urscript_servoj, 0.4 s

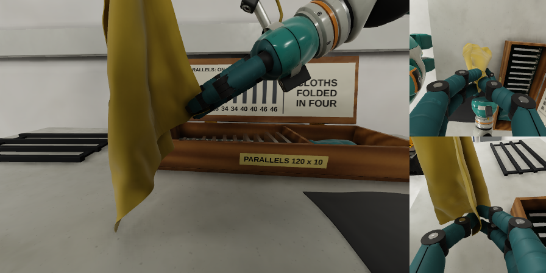R joints 97 65 -76 117 123 -29 53, 428 35 157, -1 85 -52, 100 0 -1, 0, tips 0 -7 147, 12 5 147, -12 4 148. L joints 154 63 -97 96 -45 97 64, 395 111 367, 1 0 -100, 100 0 1, 0, tips 0 8 146, 12 -3 147, -12 -6 148. Torso joints 440. Base. Head 5 16. Camera 197 8 176, 96 8 -28, 9 -100 0
servoj([1.6865, 1.1419, -1.3337, 2.0425, 2.1448, -0.5071, 0.9213]) # right
rq_move(255) # right
set_thumb([0.000, -0.007, 0.147]) # right
set_index([0.012, 0.005, 0.147]) # right
set_middle([-0.012, 0.004, 0.148]) # right
servoj([2.6942, 1.0916, -1.6843, 1.6839, -0.7913, 1.6971, 1.1212]) # left
rq_move(255) # left
set_thumb([0.000, 0.008, 0.146]) # left
set_index([0.012, -0.003, 0.147]) # left
set_middle([-0.012, -0.006, 0.148]) # left
set_torso([0.440])
set_base([0.000, 0.000, 0.0000])
set_head([0.0862, 0.2789])

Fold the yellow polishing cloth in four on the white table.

servoj([1.7106, 1.1557, -1.3475, 2.0554, 2.1315, -0.5201, 0.9474]) # right
set_thumb([0.000, 0.005, 0.142]) # right
set_index([0.012, -0.003, 0.144]) # right
set_middle([-0.012, -0.007, 0.143]) # right
servoj([2.6940, 1.0989, -1.6842, 1.6952, -0.7919, 1.6942, 1.1242]) # left
set_thumb([0.000, -0.003, 0.141]) # left
set_index([0.012, 0.006, 0.143]) # left
set_middle([-0.012, 0.004, 0.143]) # left
